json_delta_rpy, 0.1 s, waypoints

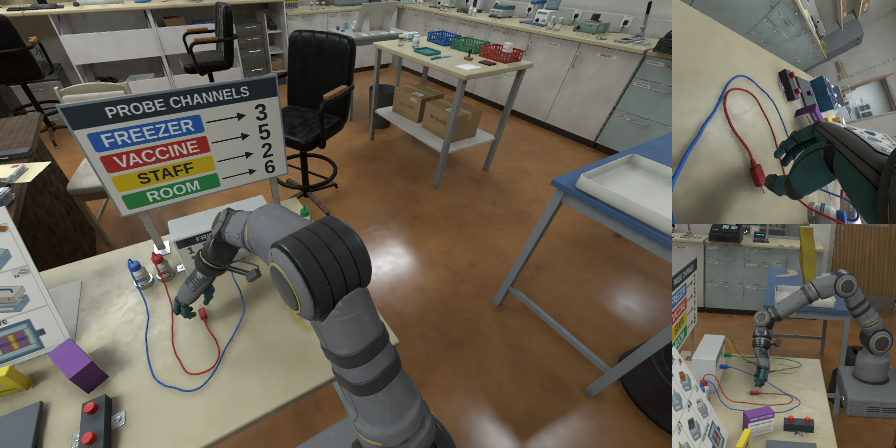R 494 199 49, 28 9 -96, -31 95 0, 21, tips 13 23 104, 20 56 105, 5 56 105. Base. Camera 14 119 621, 67 -35 -66, -47 -88 0

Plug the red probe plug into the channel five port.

{"arm": {"position": {"x": -0.4, "y": 0.2, "z": -15.2}, "rotation": {"roll": -0.2, "pitch": 0.1, "yaw": 1.1}, "thumb": {"thumb_x": -0.1, "thumb_y": 0.1, "thumb_z": 0.0}, "index": {"index_x": -0.4, "index_y": 0.5, "index_z": 0.0}, "middle": {"middle_x": 0.0, "middle_y": -0.1, "middle_z": 0.0}}, "base": {"forward": 0.1, "left": 0.0, "turn_left": 0.0}}
